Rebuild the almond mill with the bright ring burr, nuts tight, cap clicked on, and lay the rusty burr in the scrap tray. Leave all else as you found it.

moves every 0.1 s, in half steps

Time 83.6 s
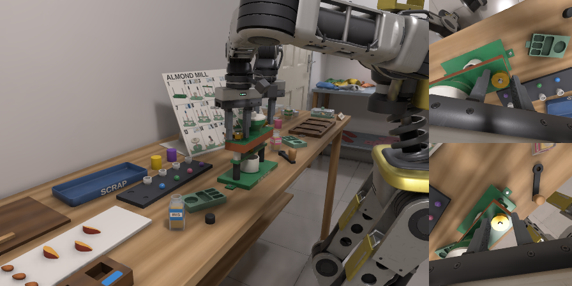C518 R535557481500600500593500536037e562488546 L513557447500600500408500461037e517487377

hold
hold
hold
L500498500500492500500e502490500
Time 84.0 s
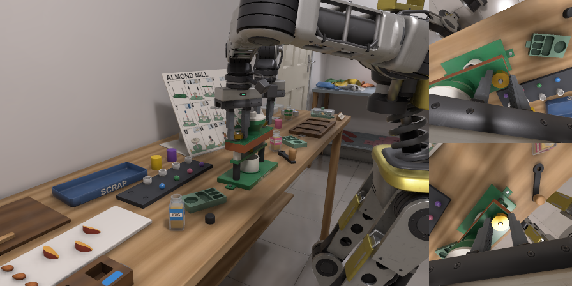C518 R535557481500600500593500536029e562488546 L513557447500600500408500461029e517487377

L500498500500456500500
R502500500500492498500 L500498500500418500500
R500500500500456500500 L500498500500398500500
R500500500500414500500 L498498500500394500500e502486504
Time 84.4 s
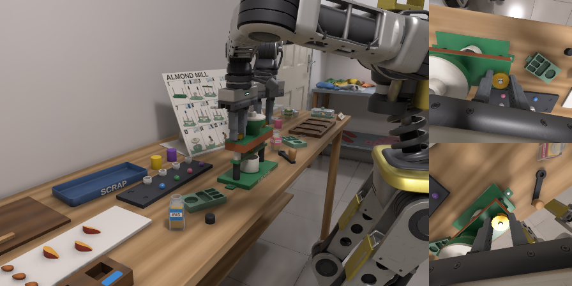C518 R535557481500600500583500555029e562489547 L513557447500600500446500416027e518485377

R500500500500394500500 L498500500500394500500
R500500500500392500500e500504502 L498500500498394500500
R502500500500390500500 L498500500498394500500
R502500500500390500500 L498500500498400502500
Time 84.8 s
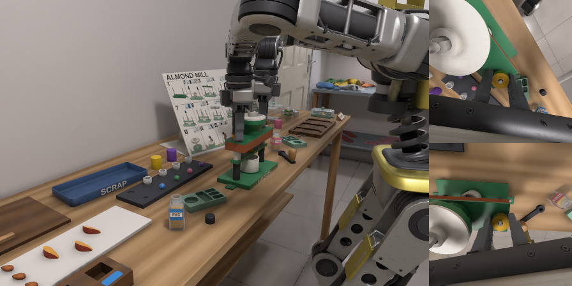C518 R535557481500600500518500598029e561490547 L513557447500600500521500402027e518483378

R502500500500390500500 L498500500498436502500
R500500500500390500500e500502500 L498500500500484500510
R500500500500390500500 L498500500500544500500
R500500500500392500500 L498500500500590500500e498506502
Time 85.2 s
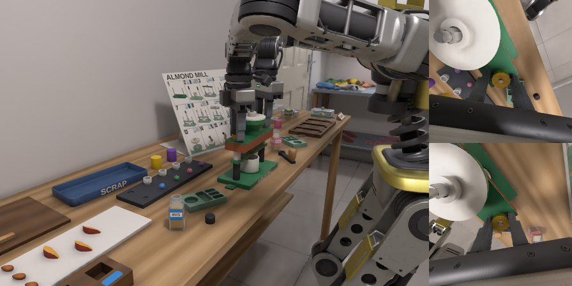C518 R535557481500600500441500581029e561491547 L513557447500600500516500401037e518483378

R500500500500392500500 L500500498498610500500
R500500500500390500500 L502500500500614500500
R500500500500390500500 L502500500500614500500e500504496
R500500500500392500500 L500500500500606500500
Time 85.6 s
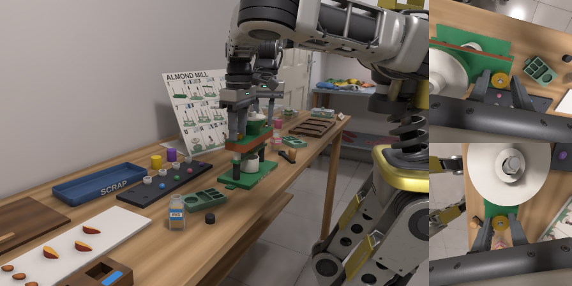C518 R535557481500600500401500514029e561493547 L513557447500600500438500421037e518485377

R500500500500392500500 L500500500500568500500
R500500500500390500500e500500500 L500500500500518500482
R500500500500390500500 L500500500500460500500
R500500500500390500500 L500500500500414500500
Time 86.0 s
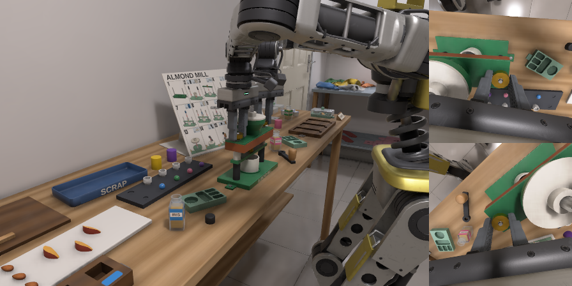C518 R535557481500600500416500446029e561493547 L513557447500600500433500426029e518485377

R500500500500390500500 L500500500500394500500
R500500500500390500500 L500500500500392500500e502486504
R500500500500392500500 L500500500500392500500
R500500500500392500500 L500500500498390500500
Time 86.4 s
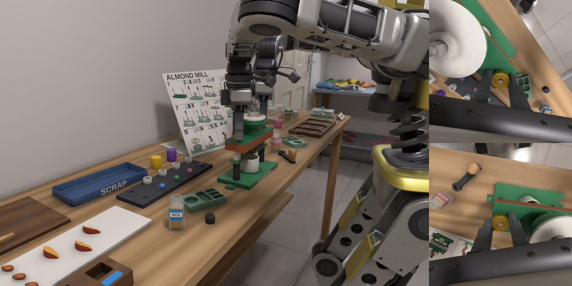C518 R535557481500600500490500400029e561494547 L513557447500600500515500401029e518483378

R500500500500390500500 L500500500498390500500
R500500500500390500500e500498500 L500500500498390500500e502488504
R500500500500390500500 L500500500498392500500
R500500500500398500500 L500500500498398500500
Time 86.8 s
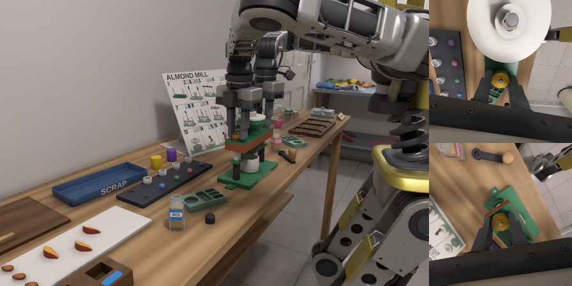C518 R535557481500600500565500424029e561495547 L513557447500600500581500442029e518481378

R500500500500436500500 L500500500500436500500
R500500500500476500500 L500500500500476500500
hold
hold
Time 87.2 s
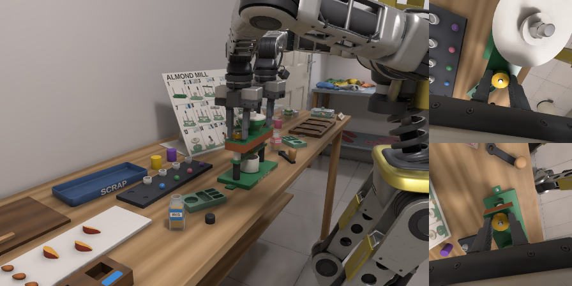C518 R535557481500600500578500438029e561495547 L513557447500600500591500459029e518481378

L500500500500456500500e502488504
R500500500500508500510 L500500500500412500500
R500500500500548500508 L500500500500392500500
R500500500500592500500 L500500500500392500500
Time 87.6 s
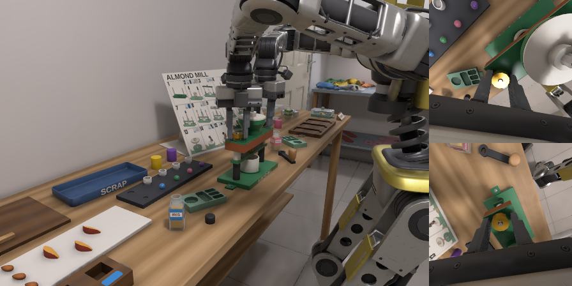C518 R535557481500600500561500421037e561495547 L513557447500600500598500519029e519479379

R500500500500612500500e500492500 L500500500500392500500e505484506
R500500500500616500500 L500500500500390500500
R500500500500616500500 L500500500500390500500
R500500500500616500500 L500500500498392500500
